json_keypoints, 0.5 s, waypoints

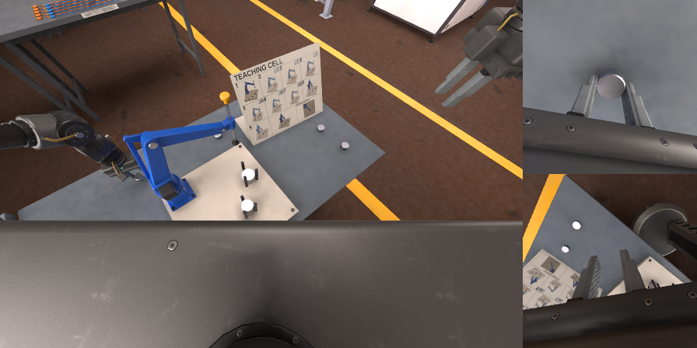R 420 -389 402, 0 0 -100, -100 4 0, 28. L 420 507 5, 0 0 -100, -40 92 0, 35. Base. Head 0 64. Camera 113 1 657, 43 0 -90, 0 -100 0
{"right": {"points": [420.0, -389.0, 522.4, 444.4, -390.3, 402.4, 396.2, -388.5, 402.3]}, "left": {"points": [419.9, 506.7, 125.0, 409.5, 532.1, 5.1, 431.3, 481.9, 5.0]}, "base": [0.0, 0.0, 0.000], "head": [0.000, 1.121]}

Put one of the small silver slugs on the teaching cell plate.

{"right": {"points": [419.8, -390.2, 522.8, 443.9, -390.4, 402.8, 395.6, -388.6, 402.8]}, "left": {"points": [408.1, 453.2, 150.8, 399.5, 474.0, 30.9, 417.4, 433.0, 30.8]}, "base": [0.3, 0.0, 0.001], "head": [0.001, 1.119]}
